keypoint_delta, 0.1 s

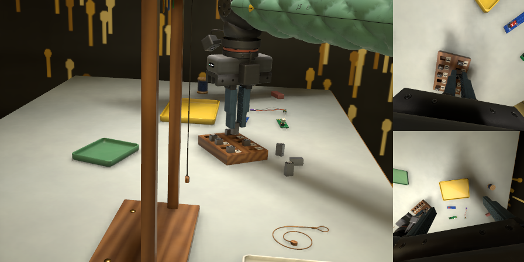R -27 49 1154, 0 100 0, 1 0 100, 110. L 82 265 902, 0 100 0, 90 0 43, 12. Camera 317, 1 30 95, 100 -3 0

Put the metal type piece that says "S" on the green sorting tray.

R500500500500500500500500500 L490472497495501497503501501
